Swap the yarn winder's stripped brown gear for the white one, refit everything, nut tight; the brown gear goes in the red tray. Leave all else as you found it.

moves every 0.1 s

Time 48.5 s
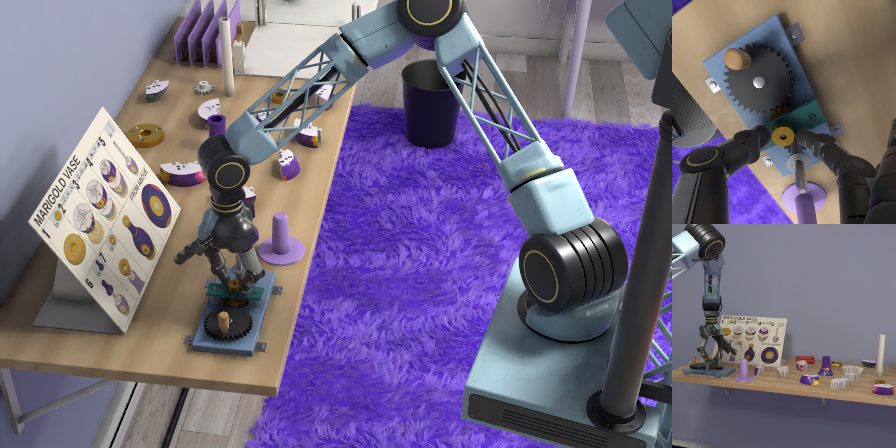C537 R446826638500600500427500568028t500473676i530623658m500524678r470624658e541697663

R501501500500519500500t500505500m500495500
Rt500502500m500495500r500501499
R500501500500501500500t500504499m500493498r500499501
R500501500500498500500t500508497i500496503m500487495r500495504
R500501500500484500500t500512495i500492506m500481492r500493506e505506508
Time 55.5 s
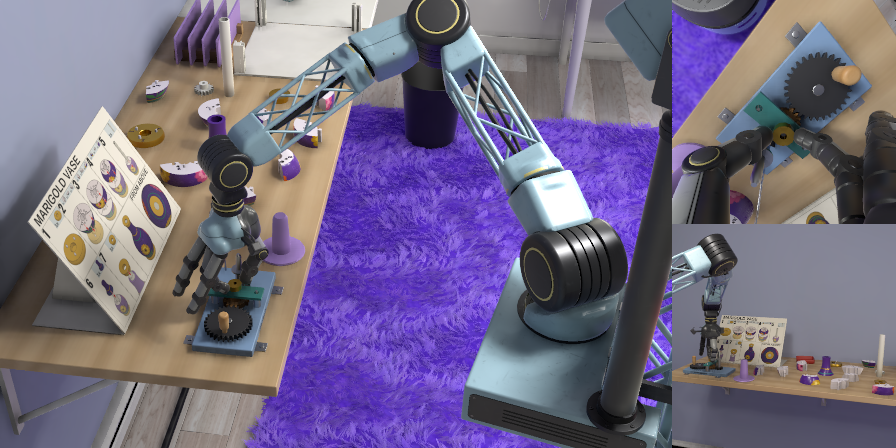C537 R446826637499600500415500447024t500474676i530606672m500522678r470606671e545711676

R500501500500519500500i500505497m500501500e499493495
R500501500500535500500t500498500m500502500
R500501500500545500500t500496500m500504500e497482487
R500500499500548500500i500503498m500503500
R500501500500548500500t500498500i500505496m500503500r500506496e496480484
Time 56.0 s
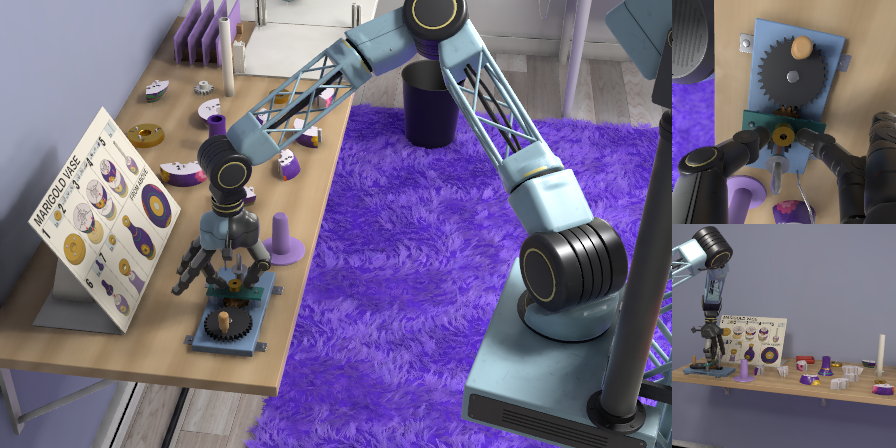C537 R446826638500600500401500511031t500471676i530609670m500526678r470608670e544705671

R500501501500547500500i500509493r500512492
R500501500500547500500i500516487m500499499r500516488e497481483
R500500500500542500500t500503500i500515488m500495499
R501501499500534500500t500505500m500495500
R501501500500522500500m500496500
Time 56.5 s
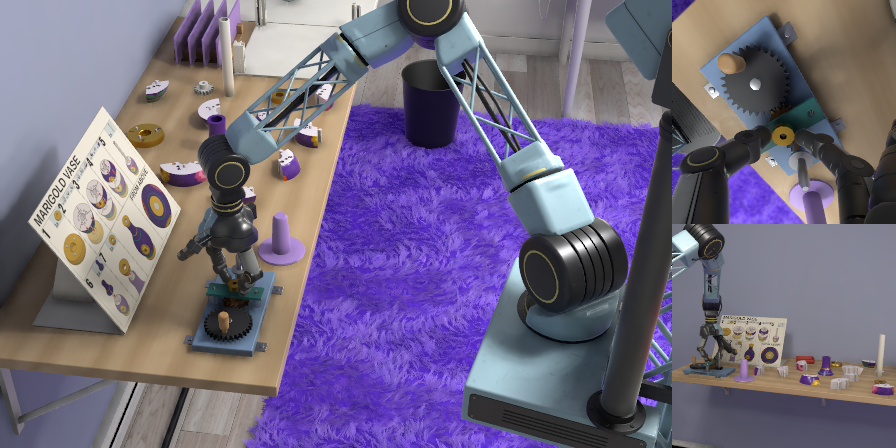C537 R446826638500600500432500573026t500474676i530624658m500523678r470624658e541696663

Rt500504500m500500501
Rt500502499m500495498
R500501500t500506498i500497503m500488496r500497502
Rt500511496i500493506m500481493r500493506
R500500500500496500500t500511496i500491508m500481493r500493506e503502504
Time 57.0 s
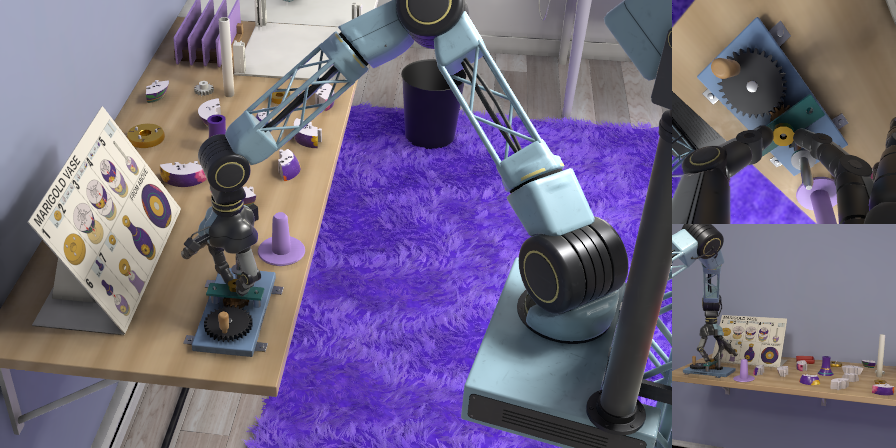C537 R446826638500600500435500576023t500475675i530621660m500521678r470621660e541695661

R500500500500479500500t500512496i500492506r500492506e506508510
R500501500500462500500i500491506r500492506
R500501500500453500500i500494504r500492506e508516518
R500500499500452500500i500499501r500492505
R500500500499452500500e507518518
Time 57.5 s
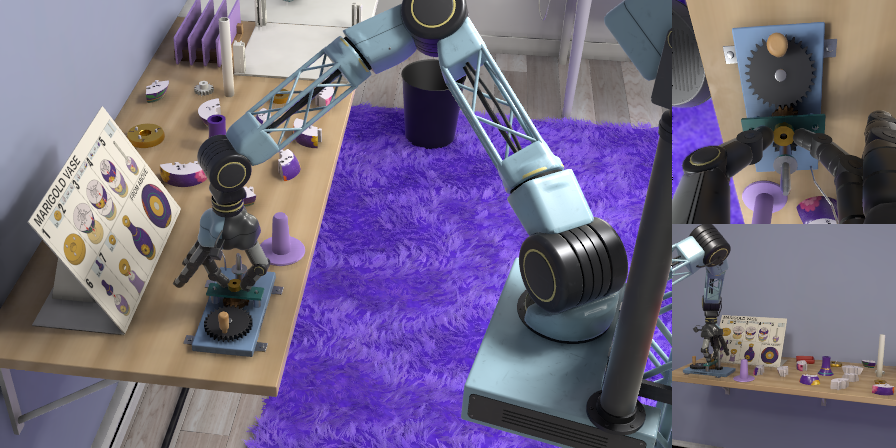C537 R446826638500600500402500518022t500475675i530606672m500521678r470607670e543702669

R500500500500453500500i500503498m500481493r500496503e507518517
R500501500500455500500r500494503
R500501500500458500500r500496502e505516513
R500500500500467500500t500506498i500501499m500489496r500502499
R500500500500480500500t500501500m500499500r500506497
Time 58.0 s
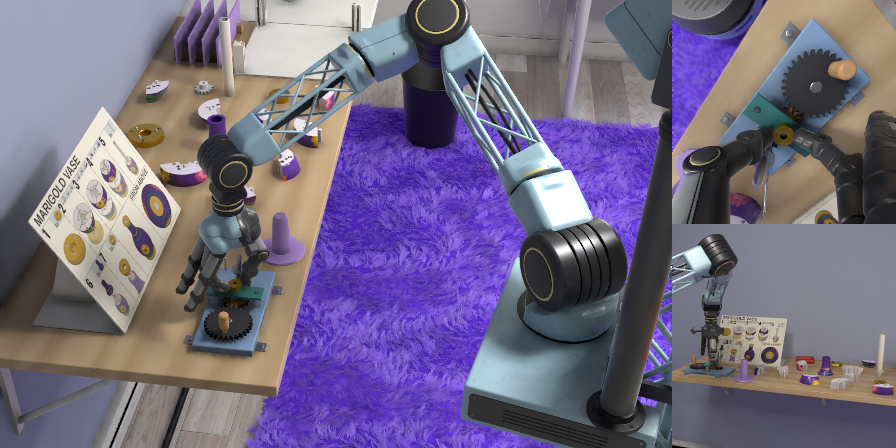C537 R446826638500600500412500453022t500475675i530605672m500521678r470599676e545711676

Rt500499500i500502499m500501500
R500501500500501500500r500504497
R500501500500512500500t500499500r500502498
R500501500500529500500t500499500m500500499e498488492
R500501500500542500500t500496500m500503500
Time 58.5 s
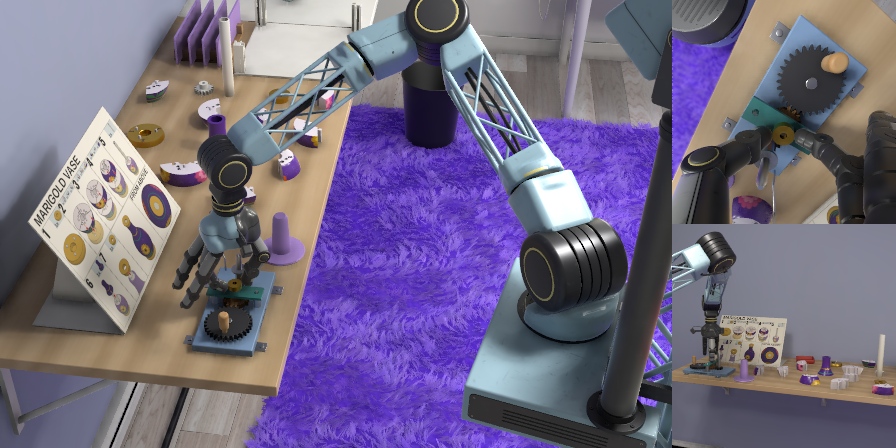C537 R446826638500600500404500471026t500473676i530606672m500523678r470606671e545709675

R500501500500547500500m500503500e497481486
R500501499500547500500t500498500i500509494m500503500r500508495
R500501499500547500500i500511492m500502500r500513491e497480483
R501500500500547500500i500508494m500502500r500514490
R501500500500545500500t500502500i500514489m500498500r500512490e497482483
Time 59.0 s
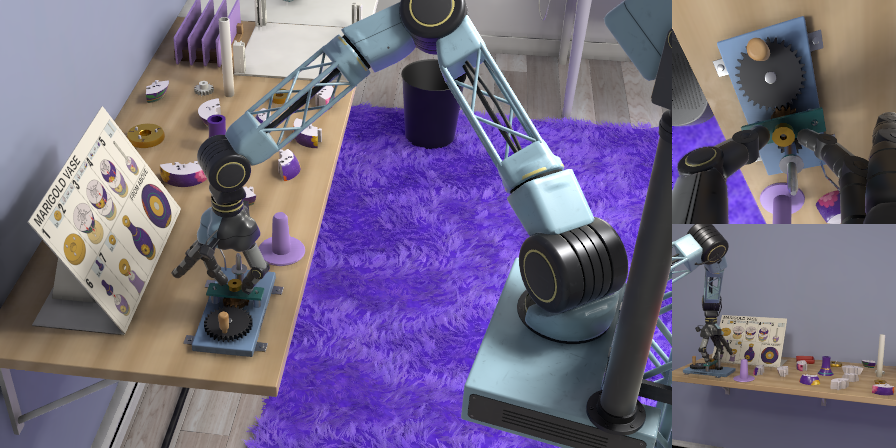C537 R446826638500600500414500551033t500471676i530613667m500527678r470620661e542700666

R500500501500538500500t500505500m500496500r500507494
R500502500500527500500
R500501500500514500500t500505500m500496500
Rt500499500m500496500
Rt500501500m500498500
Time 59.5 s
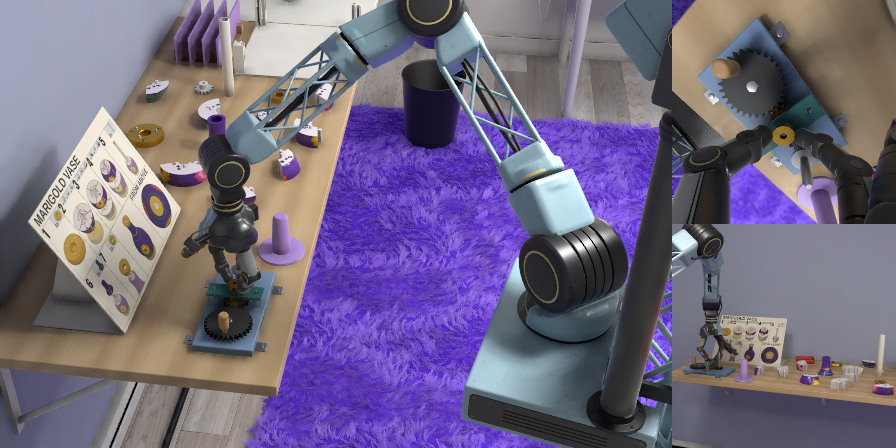C537 R446826638500600500435500576025t500474676i530622659m500522678r470625657e541695662

R500501500500494500500t500506498i500500499m500492497r500498502
R500501499500477500500t500512496i500496503m500486494r500494505e506508511
R500501499500461500500t500513495i500493506m500482493r500492507
R500501500500453500500i500494505m500483494r500492506e508518520
R500501500500452500500t500512496i500495504m500483494r500492506
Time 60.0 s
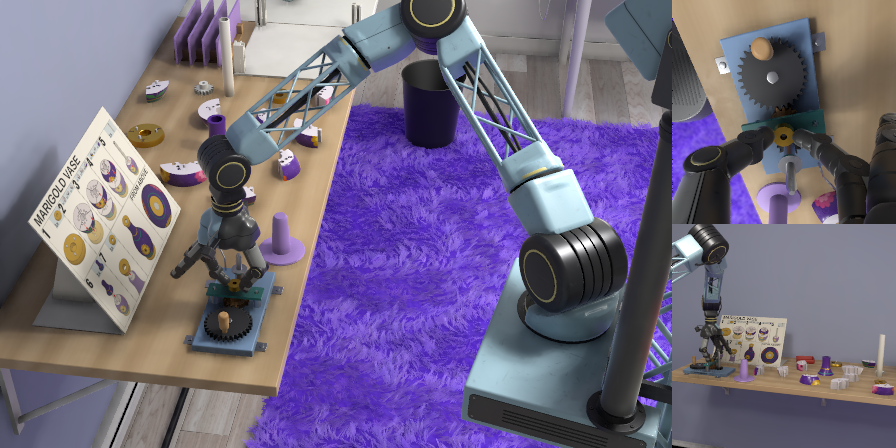C537 R446826637500600501405500533021t500477675i530613667m500520677r470616665e542701667

R500501501499452500500i500495503r500492506e508519519
R500501501500452500500r500492505
R500501501500455500500i500499501r500492505e506517515
R500501500500459500500
R499501501500469500500t500506498i500503498m500491497r500500501e504513510
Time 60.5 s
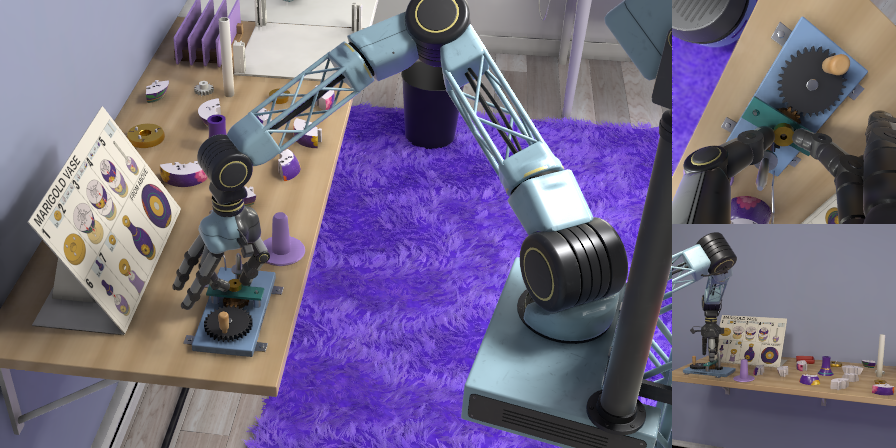C537 R446826637500600500410500456021t500477675i530606672m500520677r470605671e545710675

R499501500500481500500t500499500i500501500m500499500r500504498
Rm500501500
R500501500500502500500
R500501500500514500500t500499500m500501500
R500501500500531500500i500501499m500501500r500501499e498486490
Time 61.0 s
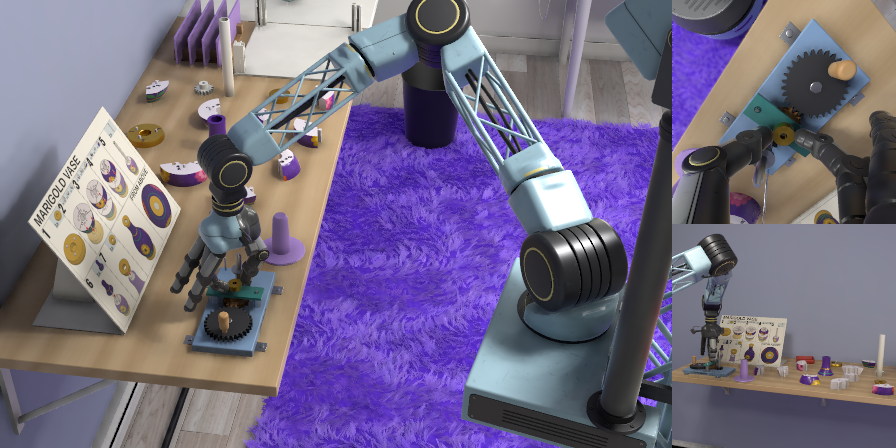C537 R446826638500600500409500458025t500474675i530606671m500523678r470610669e545711676

R500501500500543500500t500496500m500503500
R501501500500547500500m500504500e497479485
R500500499500547500500i500501500
R500501500500547500500t500499500i500507496r500505496e497481484
R500501500500548500500i500512492r500510493
